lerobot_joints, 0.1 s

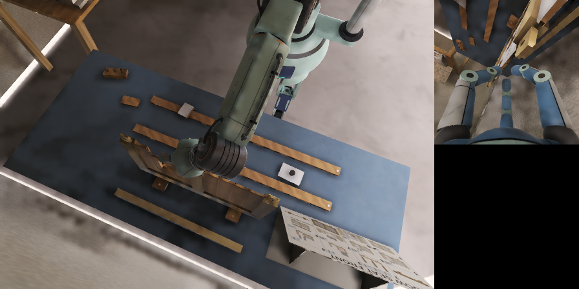R joints 2 49 54 -32 76 9, 632 -150 334, -7 -52 -85, 100 -4 -6, 20, tips 0 -18 147, 16 9 146, -16 9 147. Torso joints 301. Base. Camera 822 27 1026, -36 -12 -92, -38 92 3
{"j1.pos": 1.8, "j2.pos": 49.4, "j3.pos": 54.4, "j4.pos": -32.0, "j5.pos": 76.5, "j6.pos": 9.1, "grip.pos": 14, "thumb_x.pos": 0.0, "thumb_y.pos": -18.2, "thumb_z.pos": 146.6, "index_x.pos": 15.6, "index_y.pos": 9.1, "index_z.pos": 146.5, "middle_x.pos": -15.8, "middle_y.pos": 8.8, "middle_z.pos": 146.7, "t1.pos": 300.5, "forward.pos": 0.0, "left.pos": 0.0, "turn_left.pos": 0.0}

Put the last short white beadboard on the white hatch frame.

{"j1.pos": 1.8, "j2.pos": 49.1, "j3.pos": 54.0, "j4.pos": -32.0, "j5.pos": 77.0, "j6.pos": 8.8, "grip.pos": 17, "thumb_x.pos": 0.0, "thumb_y.pos": -24.3, "thumb_z.pos": 146.6, "index_x.pos": 20.5, "index_y.pos": 12.1, "index_z.pos": 146.5, "middle_x.pos": -20.7, "middle_y.pos": 11.7, "middle_z.pos": 146.6, "t1.pos": 300.5, "forward.pos": 0.0, "left.pos": 0.0, "turn_left.pos": 0.0}
